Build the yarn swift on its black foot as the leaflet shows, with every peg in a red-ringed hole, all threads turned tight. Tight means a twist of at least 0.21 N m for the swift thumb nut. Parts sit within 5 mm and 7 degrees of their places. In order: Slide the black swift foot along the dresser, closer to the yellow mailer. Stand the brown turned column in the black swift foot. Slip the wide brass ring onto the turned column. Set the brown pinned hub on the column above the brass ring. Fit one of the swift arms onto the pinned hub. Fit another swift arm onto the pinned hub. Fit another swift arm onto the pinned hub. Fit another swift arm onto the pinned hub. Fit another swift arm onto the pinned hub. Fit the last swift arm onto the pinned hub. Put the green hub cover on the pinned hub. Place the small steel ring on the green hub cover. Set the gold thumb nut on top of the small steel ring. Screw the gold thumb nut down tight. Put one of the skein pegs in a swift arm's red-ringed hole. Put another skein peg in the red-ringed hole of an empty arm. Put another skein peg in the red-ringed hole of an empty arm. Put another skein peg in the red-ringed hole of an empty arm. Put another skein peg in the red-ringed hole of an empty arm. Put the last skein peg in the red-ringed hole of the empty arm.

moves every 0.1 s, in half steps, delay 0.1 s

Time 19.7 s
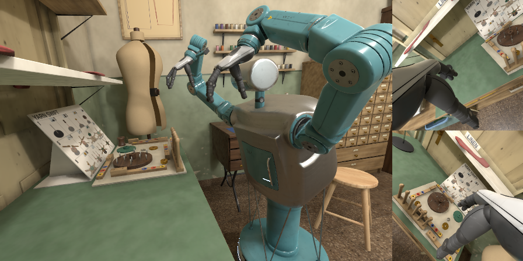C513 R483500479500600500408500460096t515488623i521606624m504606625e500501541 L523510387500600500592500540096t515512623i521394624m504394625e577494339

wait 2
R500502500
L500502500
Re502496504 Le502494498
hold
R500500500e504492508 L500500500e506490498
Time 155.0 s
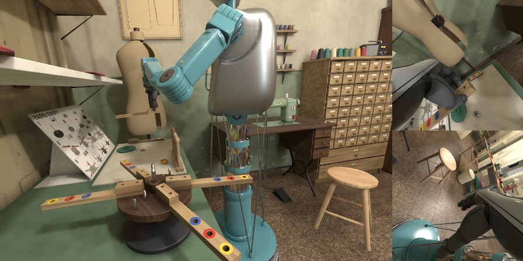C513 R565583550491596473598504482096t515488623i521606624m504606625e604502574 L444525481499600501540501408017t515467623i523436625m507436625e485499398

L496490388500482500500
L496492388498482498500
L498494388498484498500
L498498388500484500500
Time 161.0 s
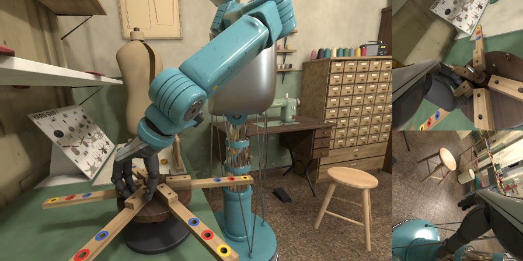C513 R565583550491596473598504482096t515488623i521606624m504606625e604502574 L469553334497600499594502466026t515473624i524432625m507432625e541467358

Lt500503500m500499500
Lt500502501
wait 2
L500488500
L500472502
L498450510500502500500
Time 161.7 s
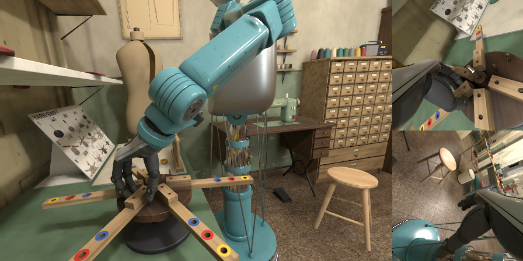C513 R565583550491596473598504482096t515488623i521606624m504606625e604502574 L469552334497600499594502466029t515475624i524432625m507431625e541467358

L493432524500504500500
L484436553500510498500
L475448581502514498500
L469462599502518500500
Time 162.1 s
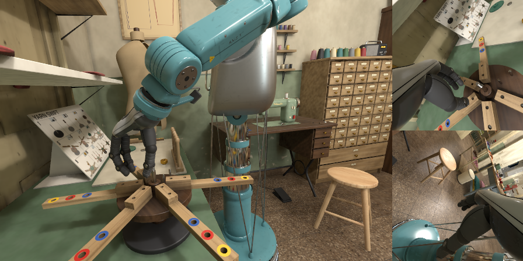C513 R565583550491596473598504482096t515488623i521606624m504606625e604502574 L468540340498600499593501463029t515475625i524432625m507431625e545458357

L467470605500520500500
L467476607500520500500
L467482609502520500500
L467490609502520500500
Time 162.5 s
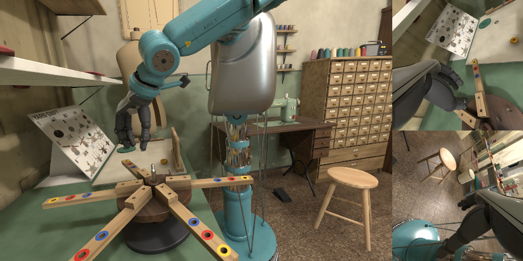C513 R565583550491596473598504482096t515488623i521606624m504606625e604502574 L460533364498600499586501449029t515475625i524432625m507431625e541449356

L465498609502520500500
L465506609502520500500
L467512609500518500500
L467518609500518500500
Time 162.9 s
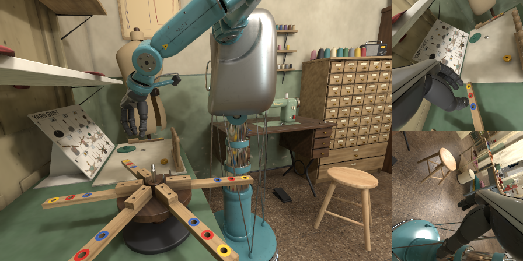C513 R565583550491596473598504482096t515488623i521606624m504606625e604502574 L454532385498600500579501438029t515475625i524432625m507431625e532448355

L467522605502520500500
L471524595502518500500
L476522579500514500500
L484516555500508500500
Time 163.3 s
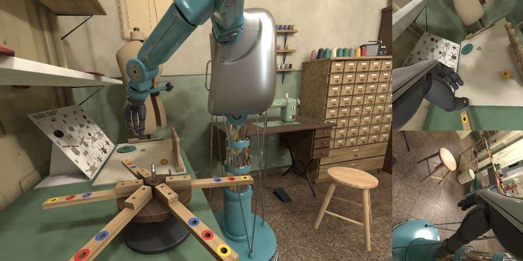C513 R565583550491596473598504482096t515488623i521606624m504606625e604502574 L448537406499600500570501428029t515475625i524432625m507431625e515450357

L491510532500506500500
L497504516
hold
hold
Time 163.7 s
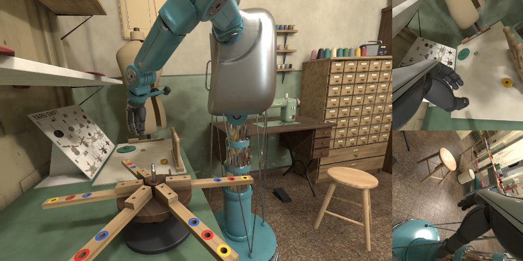C513 R565583550491596473598504482096t515488623i521606624m504606625e604502574 L445539415499600500566501425029t515475625i524432625m507431625e508453359

hold
B503498500
B513491501
B526483501
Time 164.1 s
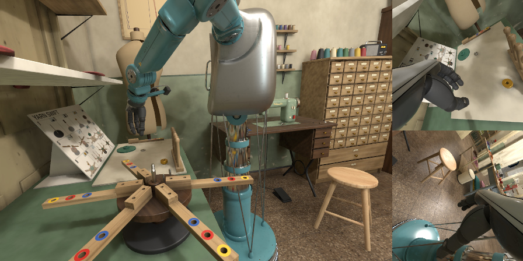C513 R565583550491596473598504482096t515488623i521606624m504606625e604502575 L445539415499600500566501425029t515475625i524432625m507431625e507453359

B537476501
B542472501
B542473502
B535477502
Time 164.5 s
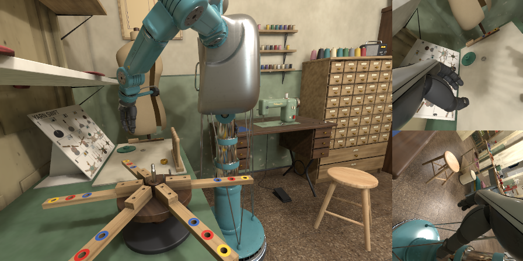C513 R550583565491596473598504482096t515488623i521606624m504606625e591502588 L431539430499600500566501425029t515475625i524432625m507431625e496453372

B525484501
B511492500
hold
hold
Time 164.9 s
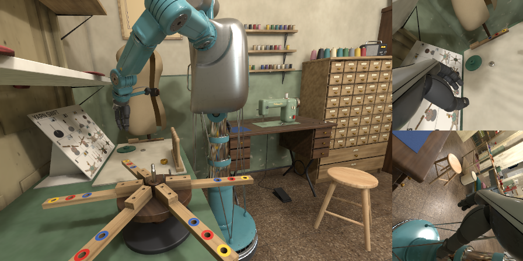C513 R542583573492596473598503482096t515488623i521606624m504606625e581502598 L423539438499600500567501425029t515475625i524432625m507431625e486453381

L502500498
hold
hold
hold
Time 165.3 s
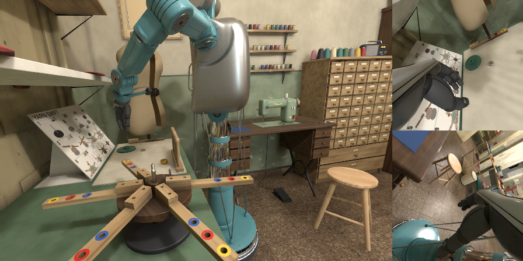C513 R543583573492596473598504482096t515488623i521606624m504606625e582502597 L424539437499600500567501425029t515475625i524432625m507431625e487453381

hold
hold
hold
L498504510500502500500
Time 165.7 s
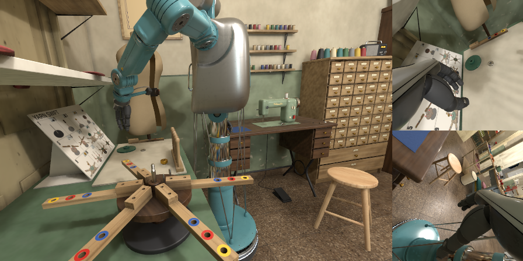C513 R543583573491596473598504482096t515488623i521606624m504606625e582502597 L424539437499600500567501425029t515475625i524432625m507431625e487453381

L495508522500504500500
L489516544500508500500
L486524564500510500500
L483530585500514500500
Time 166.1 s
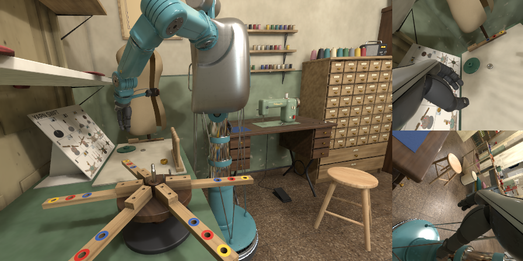C513 R543583573491596473598504482096t515488623i521606624m504606625e582502598 L422543446499600500563501422029t515475625i524432625m507431625e479456384

L479534597500516500500
L479536603500518500500
L479536603500518500500
L481536603500516500500
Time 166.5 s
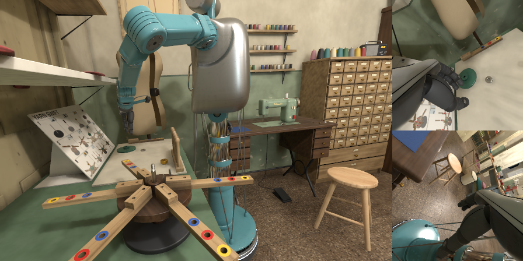C513 R543583573492596473598504482096t515488623i521606624m504606625e582502598 L418549464500600500554500416029t515475625i524432625m507431625e467462392

L483536605500514500500e432538574
L485534605500514500500
L485532605500514500500
L487532606500512500500
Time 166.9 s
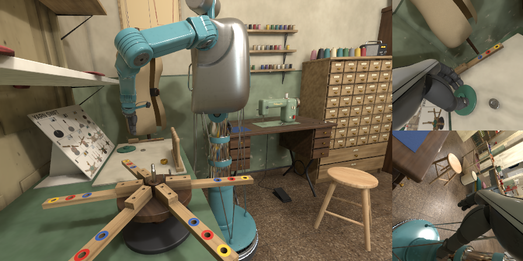C513 R543583573491596473598504482096t515488623i521606624m504606625e582502598 L414558489500600500543500410029t515475625i524432625m507431625e450472412

L485530605500512502500
L471528599500516502500
L455526589500520500500
L444518570500520500500
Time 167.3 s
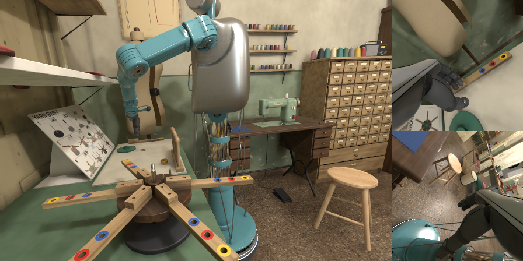C513 R543583573492596473598504482096t515488623i521606624m504606625e582502598 L409564510501600500532499405029t515475625i524432625m507431625e441477433

L448512550500518502500
L463508529502512502500
L476504515502508500500
L486502506
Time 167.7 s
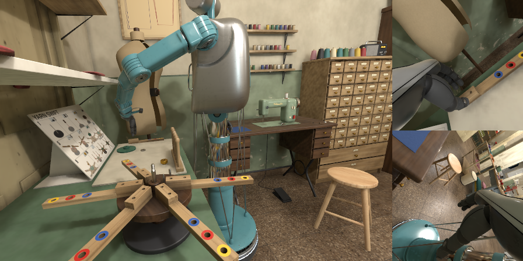C513 R543583573491596473598504482096t515488623i521606624m504606625e582502598 L401566518501600500524500403029t515475625i524432625m507431625e441482444

hold
L498500500500500502500
hold
hold
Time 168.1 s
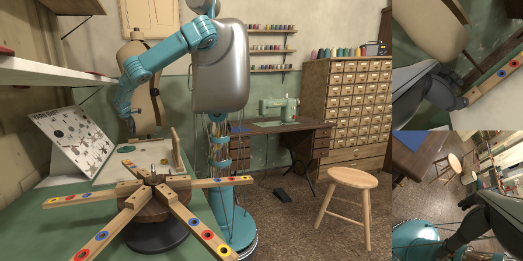C513 R543583573491596473598504482096t515488623i521606624m504606625e582502598 L400566518500600500522500402029t515475625i524432625m507431625e442483446

hold
L502508500
L502518498
L502530498
L502538498t500496500i500502500m500502500
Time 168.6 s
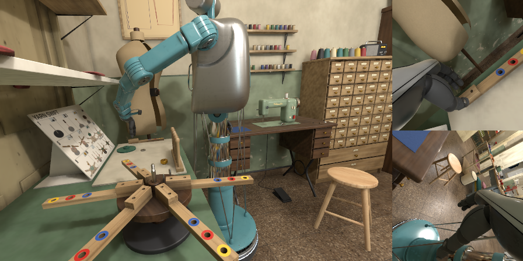C513 R543583573491596473598504482096t515488623i521606624m504606625e582502598 L400568518500600500522500403029t515475625i524432625m507431625e442484446

L502534500t501497499i499500500m500501500
L500524500t501490497i499504499m500504499
Lt500499500i500503500m500503500
L500504498t500494499i500503500m500503500
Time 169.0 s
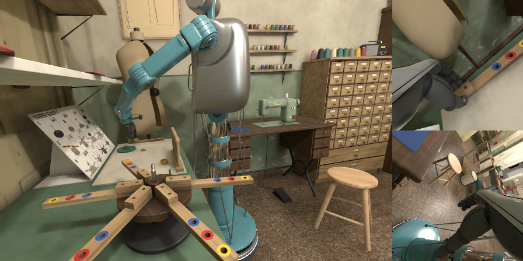C513 R543583573491596473598504482096t515488623i521606624m504606625e582502598 L400575518500600500522500403020t516469623i523434625m507434624e445489450

Lt501487497i500506499m499506498
Lt502479493i499508498m499508497
Li499509497
Lt502480493i499511497m500510496
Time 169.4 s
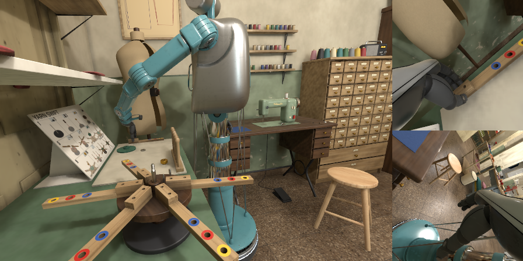C513 R543583573491596473598504482096t515488623i521606624m504606625e582502598 L400575518500600500522500403017t515467623i524435625m506435625e445489450

Lt502481493
hold
hold
hold
L500500502e510514502
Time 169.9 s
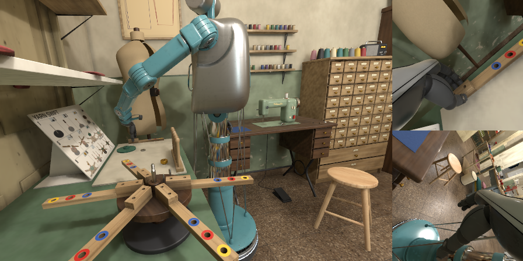C513 R543583573491596473598504482096t515488623i521606624m504606625e582502598 L400575518500600500522500403017t515467623i524435625m507435624e445489450

Le518526501
Le520530501
Le520528501
Le520528503
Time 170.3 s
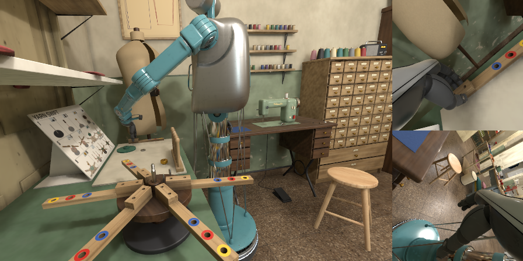C513 R543583573491596473598504482096t515488623i521606624m504606625e581501598 L400575518500600500522500403017t515467623i524436625m507435624e449495450

Le522528507
Le524530509
Le524528513
Le523526517
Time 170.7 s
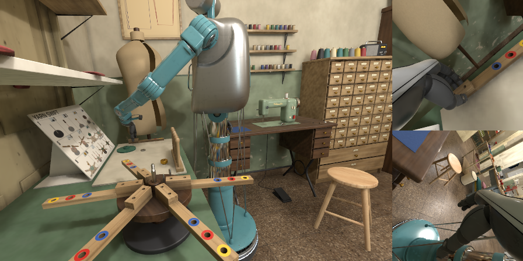C513 R543583573491596473598504482096t515488623i521606624m504606625e581501598 L400575518500600500522500403017t515467623i524436625m507435624e453499451

Le523524519
Le523522521
Le523520525
Le523518529
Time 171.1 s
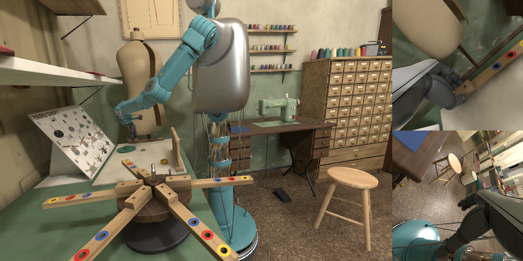C513 R543583573491596473598504482096t515488623i521606624m504606625e581501598 L400575518500600500522500403017t515467623i524436625m507435624e458504455

Le521518531
Le517514527
hold
Lt503480493m499509497
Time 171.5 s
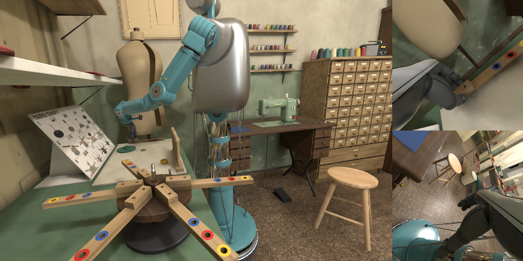C513 R543583573491596473598504482096t515488623i521606624m504606625e581502598 L400575518500600500522500403017t515467623i524436625m507435624e462508461

hold
hold
L498488500
L500476496
L511466480500496500500
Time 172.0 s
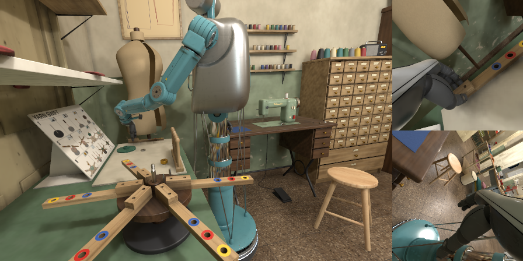C513 R543583573491596473598504482096t515488623i521606624m504606625e582502598 L400573518500600500522500402017t516467623i524435625m506435625e463508461

L527464459500490500500e532526433
L540460439500484500500t503481493i498512496e547530410
L552458422500482500500
L555458414500480498500
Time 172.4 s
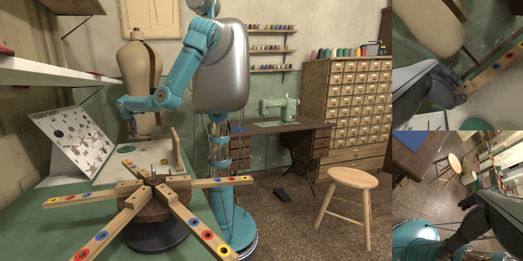C513 R543583573491596473598504482096t515488623i521606624m504606625e582502598 L407564506499600500532500405017t516467623i524435625m506435625e473515444

L557458414500480498500
L555458412502478498500
L555456412502478500500
L557456410500478500500
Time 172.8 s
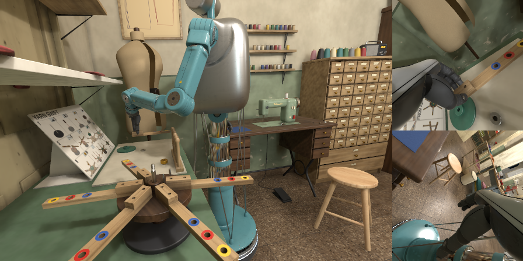C513 R543583573491596473598504482096t515488623i521606624m504606625e582502598 L418556489499600500545501411017t516467623i524435625m506435625e484516430

L557458412500480498500e574484432
L555458412500480498500e576478438
L553458410500478498500e578472437
L551460406500476498500e580464441
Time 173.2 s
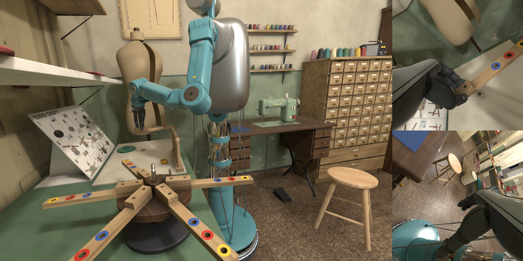C513 R543583573491596473598504482096t515488623i521606624m504606625e581502598 L431545469499600501559501420017t516467623i524435625m506435625e504511411

L545464403500476500500e580460449
L539468399500474500500e581460459
L531472395500474500500e577462472
L520478389500472498500e567468482
